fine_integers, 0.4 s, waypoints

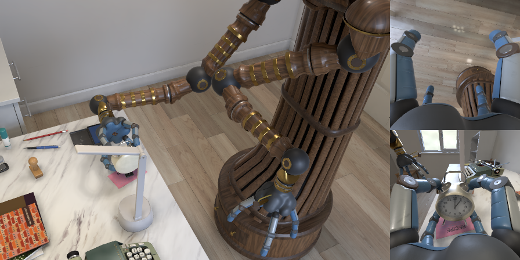R 782 -10 105, 0 100 -3, 71 -2 -71, 106, tips 0 -59 178, 59 1 178, 0 67 178, -67 0 178. L 456 405 18, 26 5 -96, 81 -56 19, 195, tips 0 110 179, 110 0 179, 0 -110 179, -110 0 179. Camera 1069 960 1183, -36 -63 -69, -89 46 6
78199,-1008,10500,-15125,-6294,-6016,10616,0,-5920,17804,5925,90,17812,41,6656,17822,-6686,-17,17828,45559,40539,1795,26845,14290,3930,19540,0,10978,17882,10985,0,17878,1,-10984,17878,-10985,1,17878

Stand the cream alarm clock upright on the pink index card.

78252,-952,10232,-15096,-6260,-6023,9166,0,-2563,16663,1234,-111,15914,-121,1659,16129,-1786,283,16128,45551,40547,1820,26841,14287,3924,19540,0,10979,17881,10987,0,17877,1,-10987,17877,-10986,1,17877
